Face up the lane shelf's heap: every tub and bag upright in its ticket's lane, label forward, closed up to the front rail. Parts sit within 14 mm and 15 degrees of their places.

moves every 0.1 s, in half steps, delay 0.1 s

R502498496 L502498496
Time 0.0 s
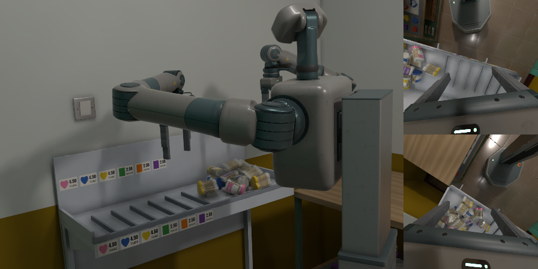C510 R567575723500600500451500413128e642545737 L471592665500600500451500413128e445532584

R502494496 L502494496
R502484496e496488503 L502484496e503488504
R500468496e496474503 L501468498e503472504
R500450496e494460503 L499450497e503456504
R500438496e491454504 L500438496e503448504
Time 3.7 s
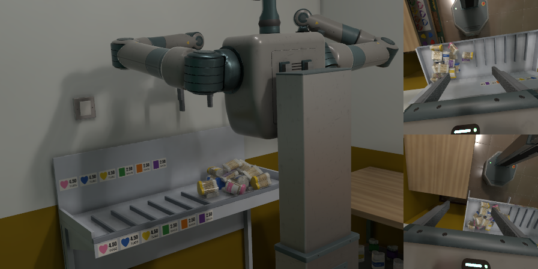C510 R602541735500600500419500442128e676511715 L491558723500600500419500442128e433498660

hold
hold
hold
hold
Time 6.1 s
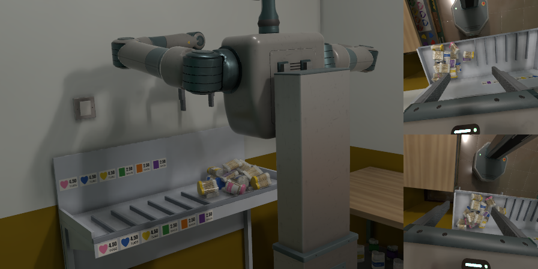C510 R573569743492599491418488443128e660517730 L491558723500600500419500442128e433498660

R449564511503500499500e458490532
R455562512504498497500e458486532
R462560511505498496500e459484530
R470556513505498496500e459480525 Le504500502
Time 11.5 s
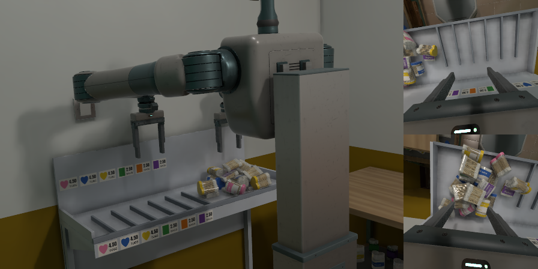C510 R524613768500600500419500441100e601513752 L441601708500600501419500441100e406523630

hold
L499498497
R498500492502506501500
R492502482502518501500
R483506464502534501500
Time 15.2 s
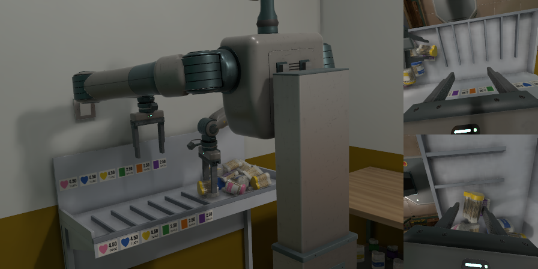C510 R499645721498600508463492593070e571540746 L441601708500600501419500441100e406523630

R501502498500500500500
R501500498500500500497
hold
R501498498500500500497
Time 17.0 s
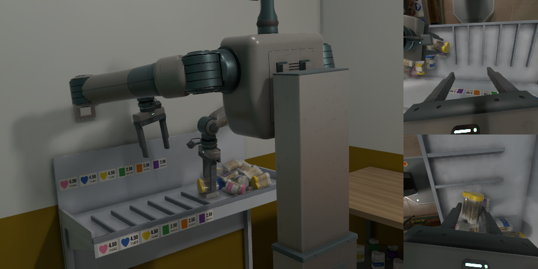C510 R499640720498600508463492593056e572538747 L451598710518598512435520427100e404528625

R487416502482490524500e564454521 L595470522518446442500
R478412506471484537500e598464521 L597468523515448440500
R473414512461478551500e627480517 L594466524511450438500
R466412516456476560500 L592466523508454439500
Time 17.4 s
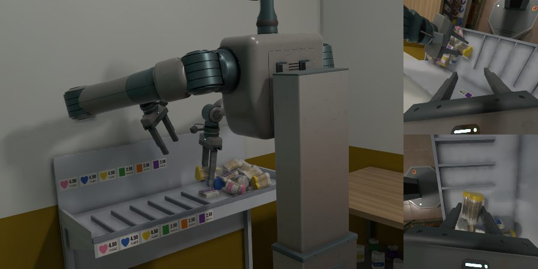C510 R496627721482598494457497590056e585532750 L466593714542586529469543415081e402536618

R464412519455474566500 L578470520505462444500
R465412522457476570500 L563476514504470455500
R469422520464480562500 L537484507502482471500
R476436519472486551500 L520490502501490485500
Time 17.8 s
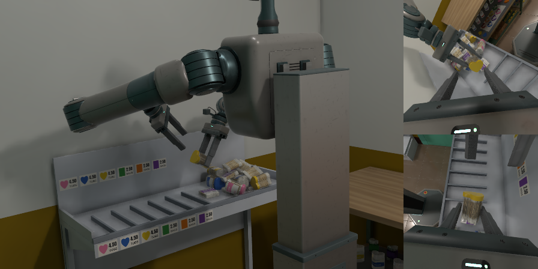C510 R491614724452581467445502583056e605536749 L477589717556572540498550413081e402545613

R485458510483492532500
R493478505
hold
hold
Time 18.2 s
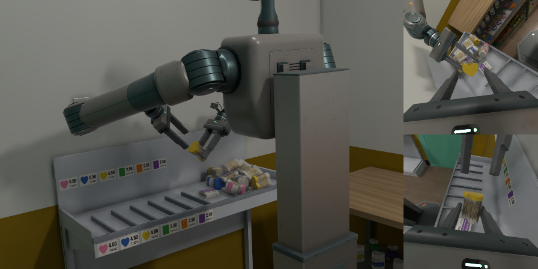C510 R489609726443571459442500581056e610540748 L478589718558571541501550413081e402546613

R500498496
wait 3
R502500496
hold
hold
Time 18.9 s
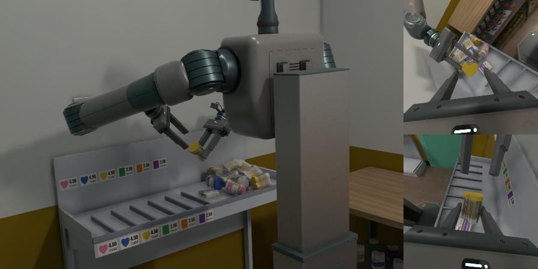C510 R489609725443571459442500581056e610540748 L478589718558571541501550413081e402546613

L512510507e508502515
L525520513501500503492
L536534522
L541540525
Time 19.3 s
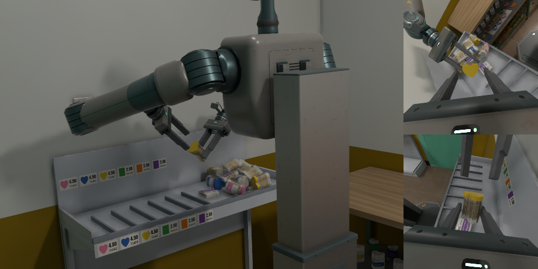C510 R489609725443571459442500581056e610540748 L480592719557571541500550413073e403546616

L541540525
L536538522
L529532518
L523526512
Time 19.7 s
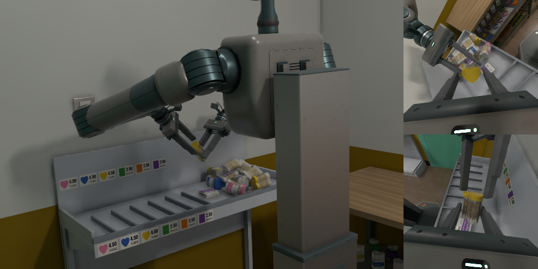C510 R489609725443571459442500581056e610540748 L486598724557571541500550413073e407550621

L514516508
L508508502500500500486
hold
hold
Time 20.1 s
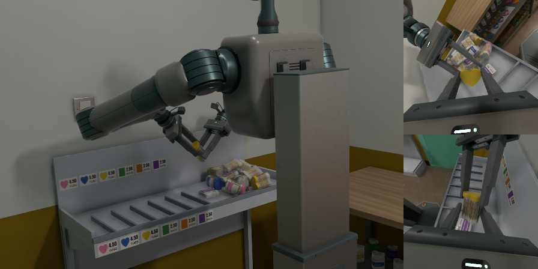C510 R489609725443571459442500581056e610540748 L488601725557571541500550413061e409552622

hold
R499496497499500502516
hold
hold
hold
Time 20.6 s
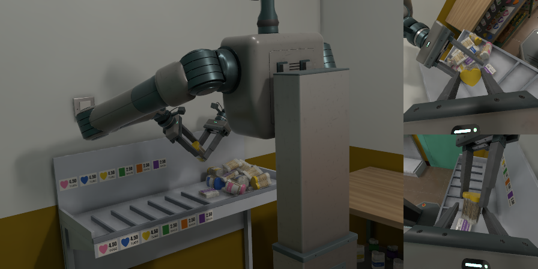C510 R489609725443571459442500581072e610540748 L488601725557571541500550413061e409552623

R502496496
R511484504
R525470513501500498500
R540456526505500496500
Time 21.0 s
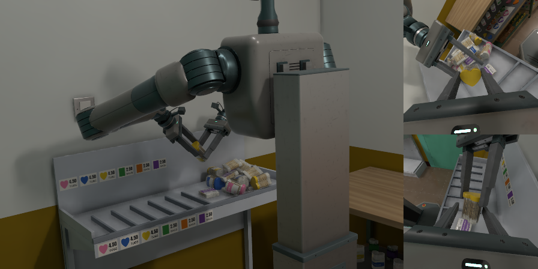C510 R490607726443571459442500581072e612539748 L488601725557571541500550413061e409552623

R550456529507502490500 L500498496499498502500
R543490521515502476500 L492500486493490501500
R530536507522506460521 L479502472483480498500
R513580493531506444500e399458523 L462508452469464494500
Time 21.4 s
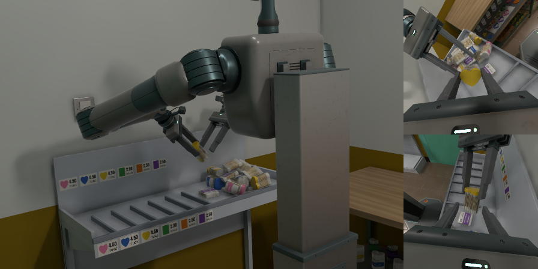C510 R497605730450579464443501582089e614533749 L488601724555573541504547412061e408551622

R503608486538510434500e357468520 L445514434456450492500
R498618483543510433500e330478512 L436516422447440492500
R500616484545510434500 L432516415443434492500
R502598488539510444500 L433516414445430493500
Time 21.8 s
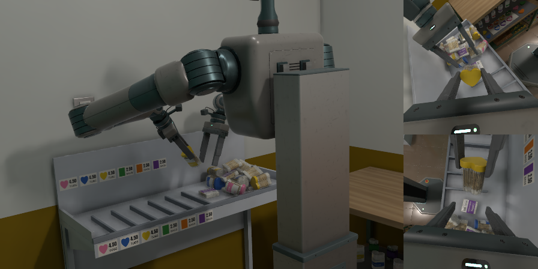C510 R497623728480597485448503585093e590529751 L478604713547581536532522408061e404547615

R504576489531508455500 L434516412447428494500
R504544493522506473500 L434518412449426497500e475472454
L434516412451424498500
L433516414453424499500
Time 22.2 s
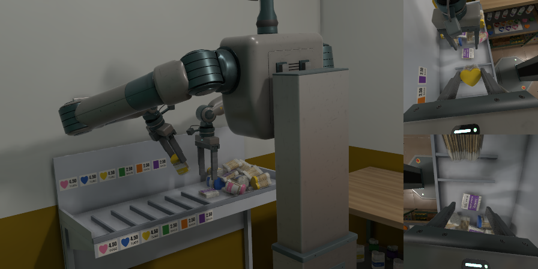C510 R498633727500600500451500587093e573530749 L467607699536589528567496426061e399543607

R503500499501500498500 L433514414456422501500
L433516414457420504500
L433516414460418506500
L433516414462418507500
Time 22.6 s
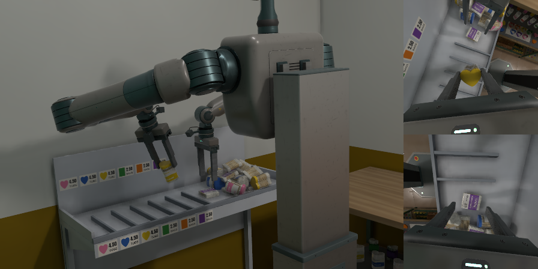C510 R498633727501600500451500587093e572530748 L456609685525595520592483465061e396541599

L433514414466418509500
L433514414469416511500e489486458
L433512414472416514500
L432512415474416515500
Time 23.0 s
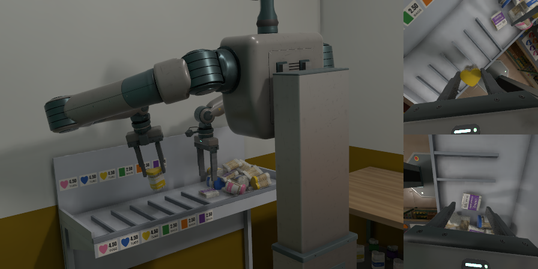C510 R498633727501600500451500587093e572530748 L445612672513599511598486512061e394539591

L436512417475418516500
L446512427481430515500
L458508443484444512500
L474504463491466509500
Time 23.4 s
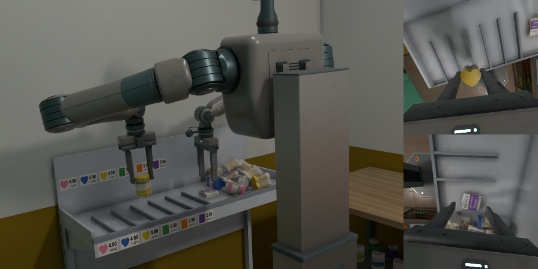C510 R498633727501600500451500587093e572530748 L436614660502600502586497552061e393538584

hold
hold
hold
hold
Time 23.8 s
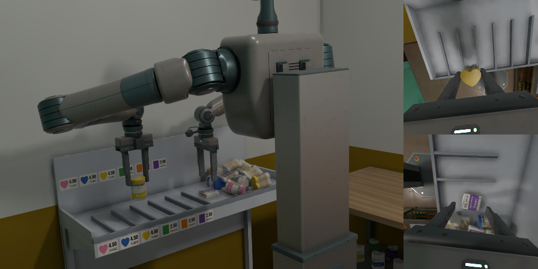C510 R498633727501600500451500587093e572530748 L434615658500600500581500558061e393538583

hold
hold
R504498500
L504496502
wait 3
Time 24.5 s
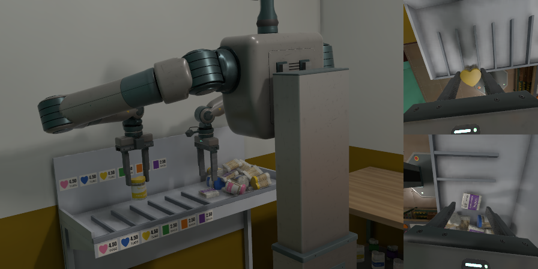C510 R498633727501600500451500587093e573530748 L434614658500600500582500558061e393538584

hold
R501514498 L505518496502502501500
R500532500502502501500 L506542494503504504500
R501558498 L507574492503504504500
R501574498503502499500 L506592494503504504500e511542501
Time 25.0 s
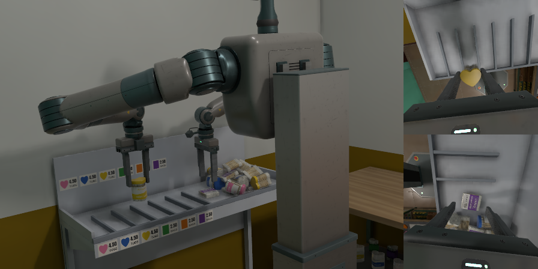C510 R498636727500600500452500588093e572533748 L434618657499600501582500557061e394541583

R503576499 L506596494e512544502
R503568499 L506588494e511538504
R504552502 L507568492
R503536499499500502497 L507548490
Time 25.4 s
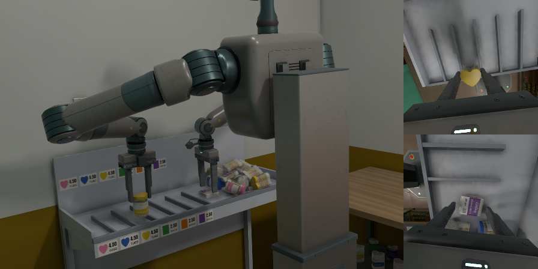C510 R498648728501600501452500588093e570540746 L435633657498600502583501556061e396547583

R503520499 L508528489
R503508499500500500497 L507516490
R503502499
R503500499500500500497 L505504496500500500506
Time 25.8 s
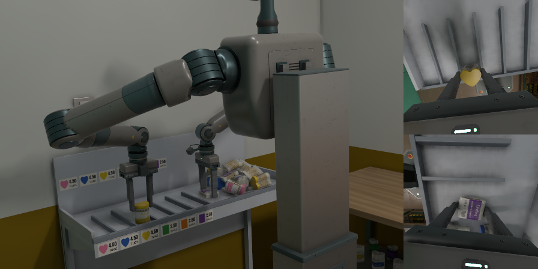C510 R498651728501600501452500588087e569542745 L436638656498600502583500556061e396549583

hold
R503498499500500500497
hold
R501496498502500501497
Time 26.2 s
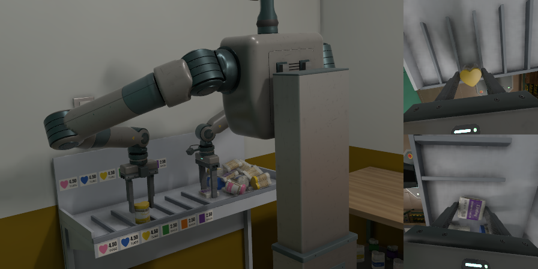C510 R498652728501600501452500588081e570542745 L436639655498600502583500556067e396549582

hold
R503498499500500500497
hold
R502498501500500500497
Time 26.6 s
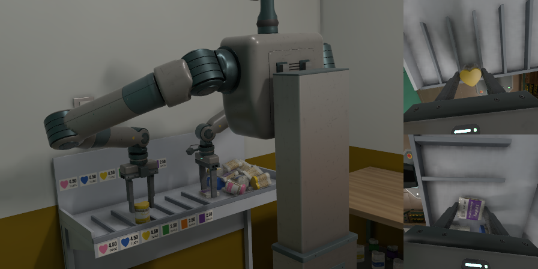C510 R498651727501600501452500588075e570542745 L436639655498600502583500556067e396549583

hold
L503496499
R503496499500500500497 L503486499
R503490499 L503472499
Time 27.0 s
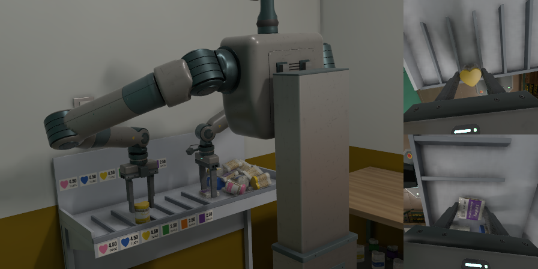C510 R498651728501600501452500588074e569542745 L436638655498600502583500556067e396549583

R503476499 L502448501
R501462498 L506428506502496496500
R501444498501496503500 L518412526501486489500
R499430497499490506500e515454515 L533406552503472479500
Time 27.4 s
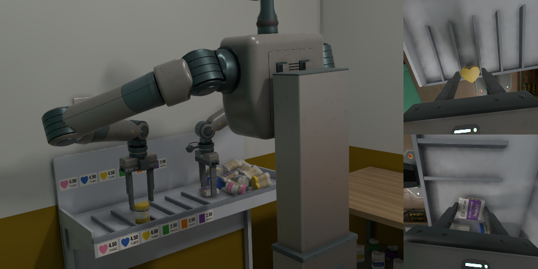C510 R498647728501600501452499588075e570540746 L436629656500600503582499558067e395545582

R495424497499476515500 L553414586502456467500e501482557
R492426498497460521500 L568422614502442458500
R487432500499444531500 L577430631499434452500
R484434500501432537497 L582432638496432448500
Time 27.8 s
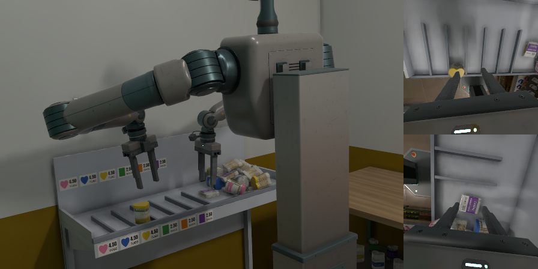C510 R496635727491600500437494578072e577532749 L445616672519598506561483578067e396544592

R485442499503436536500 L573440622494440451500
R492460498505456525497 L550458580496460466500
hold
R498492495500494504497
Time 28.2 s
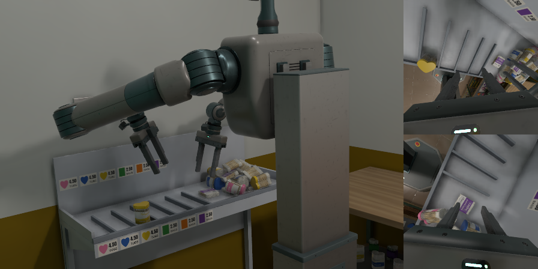C510 R494628728476597496420482557065e586529751 L454609688537592511534476591067e398546601

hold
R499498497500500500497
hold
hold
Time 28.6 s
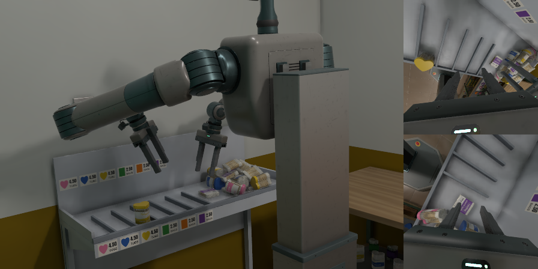C510 R494628727475597496419482556059e586529751 L454609688538592511533475591067e398546601

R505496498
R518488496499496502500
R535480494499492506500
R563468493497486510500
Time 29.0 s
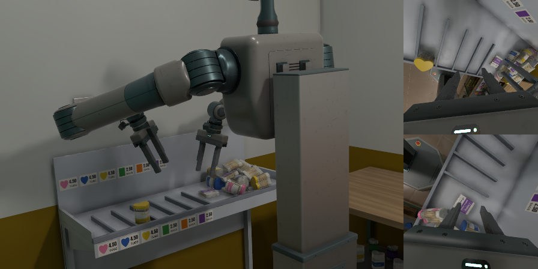C510 R496627727474597496419481555059e589528751 L454609688538592511533475591067e398546601

R590464490497480514537
R610466489495476518500
R623476487495474518500
R624490485494474519500e653488474
